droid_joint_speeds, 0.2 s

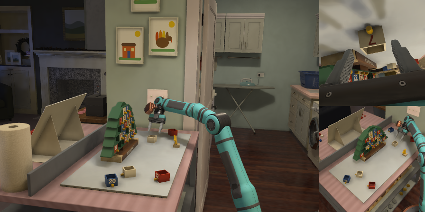R joints 35 25 67 36 113 -120, 748 -327 71, -3 68 -73, -100 -4 0, 65. Base. Camera 71 1576 638, 31 -93 -19, -95 -32 2

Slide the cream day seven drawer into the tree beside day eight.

[-0.04, -0.06, 0.19, -0.02, -0.14, -0.05, 0.41, 0.000, 0.000, 0.00]
